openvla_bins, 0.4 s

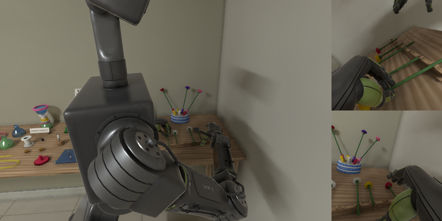R 206 128 966, -20 44 87, 40 -78 49, 96, tips 15 -12 123, 21 106 124, 4 106 125, -13 107 122, -28 104 102. L 8 150 1158, 45 86 25, -89 43 14, 4, tips 15 -36 125, 24 -55 126, 6 -55 126, -10 -40 66, -22 -39 59. Base. Camera 637, -4 -91 -41

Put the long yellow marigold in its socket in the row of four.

128 128 128 128 128 128 255 128 128 128 128 128 128 128 128 128 128 128 128 128 128 128 128 124 127 130 128 127 0 128 123 127 128 131 128 128 126 128 128 128 125 129 128 126 128 128 128
